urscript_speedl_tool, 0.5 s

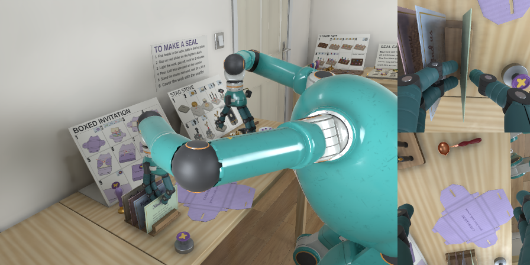R 108 417 1055, -1 100 -1, 69 0 -73, 126, tips 0 -75 146, 12 74 147, -12 74 147. L -150 511 772, 0 100 0, 79 0 -61, 14, tips 0 16 145, 12 -15 146, -12 -15 147. Base. Camera 607, -3 37 93, 100 7 0

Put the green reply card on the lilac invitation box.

speedl(in_tool([0.000, 0.000, 0.000, 0.00, 0.00, 0.00]), a=5) # right
rq_move(0) # right
set_thumb([0.000, 0.000, 0.000]) # right
set_index([0.000, 0.000, 0.000]) # right
set_middle([0.000, 0.000, 0.000]) # right
speedl(in_tool([0.000, 0.000, 0.000, 0.00, 0.00, 0.00]), a=5) # left
rq_move(255) # left
set_thumb([0.000, -0.019, 0.000]) # left
set_index([0.000, 0.014, 0.000]) # left
set_middle([0.000, 0.021, 0.000]) # left
set_base([0.000, 0.000, 0.000])
